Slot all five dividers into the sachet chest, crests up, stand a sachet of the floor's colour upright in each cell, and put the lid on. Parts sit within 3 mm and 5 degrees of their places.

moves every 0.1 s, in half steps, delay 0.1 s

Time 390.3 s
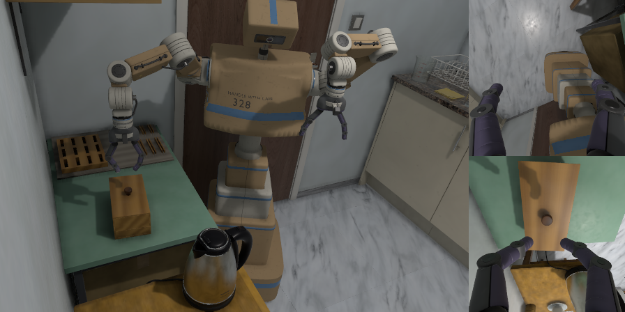C532 R434681503505599488595499532039t500472646i500527646e468595550 L595649530500600500400500501126t500575646i500426647e635579567

hold
hold
hold
hold
hold
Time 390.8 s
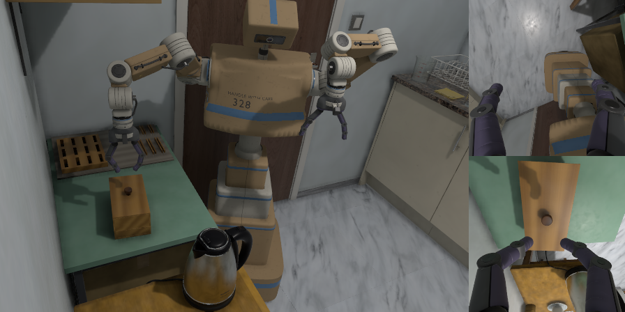C532 R434681503505599488595499532039t500472646i500527646e468595550 L595649530500600500400500501126t500575646i500426647e635579567

hold
hold
hold
hold
hold
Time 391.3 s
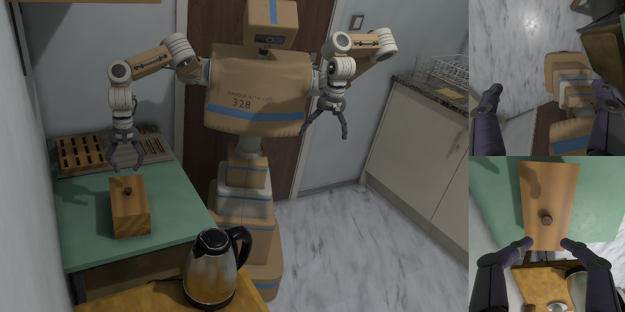C532 R434681503505599488595499532039t500472646i500527646e468595550 L595649530500600500400500501126t500575646i500426647e635579567

done
